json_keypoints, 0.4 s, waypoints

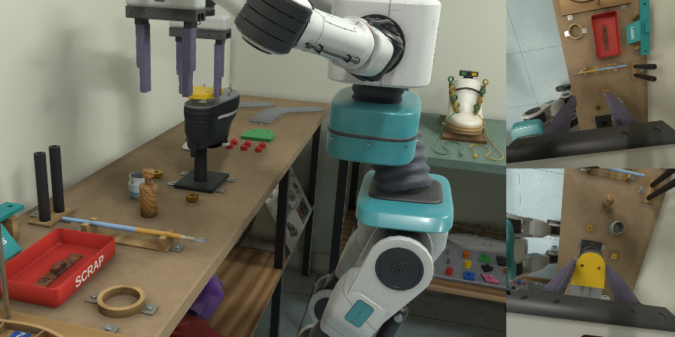R 431 88 236, 0 -3 -100, 100 1 0, 72. L 392 362 291, 0 0 -100, 100 -1 0, 70. Base. Camera -19 1282 485, 24 -91 -32, -96 -27 4
{"right": {"points": [431.2, 91.6, 355.6, 385.6, 87.2, 235.6, 477.4, 88.5, 235.8]}, "left": {"points": [392.3, 362.4, 411.3, 437.3, 361.6, 291.4, 347.5, 362.7, 291.3]}, "base": [0.0, 0.0, 0.000]}

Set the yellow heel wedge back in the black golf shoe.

{"right": {"points": [431.2, 91.8, 345.2, 388.6, 87.4, 225.2, 474.4, 88.6, 225.4]}, "left": {"points": [392.8, 362.1, 411.6, 437.6, 361.9, 291.6, 347.8, 362.1, 291.7]}, "base": [-0.6, 0.0, 0.000]}
